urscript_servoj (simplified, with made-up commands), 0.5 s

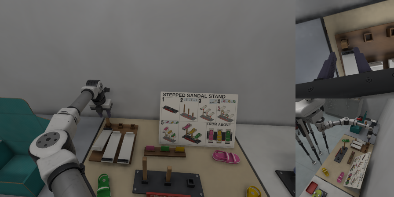R joints -51 90 91 55 89 78 0, 898 265 120, 20 -2 -98, -6 -100 1, 40. Torso joints 660. Base. Camera 259 1 671, 83 1 -56, 2 -100 0
servoj([-0.8924, 1.5764, 1.5870, 0.9553, 1.5451, 1.3633, -0.0078])
rq_move(162)
set_torso([0.660])
set_base([0.000, 0.000, 0.0000])

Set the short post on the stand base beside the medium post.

servoj([-0.8393, 1.5053, 1.6154, 0.8622, 1.5686, 1.2978, 0.0502])
set_base([0.000, 0.000, 0.0001])
